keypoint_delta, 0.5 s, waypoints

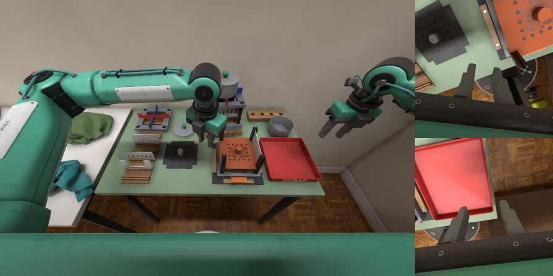R 423 390 340, 0 100 1, 100 0 -1, 48. L -5 394 314, -1 100 0, 83 0 -56, 26. Base. Head 0 50. Camera 576, 0 77 64, 100 0 0

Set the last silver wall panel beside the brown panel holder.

R500500500 L679495504510499525494499478 B500500500
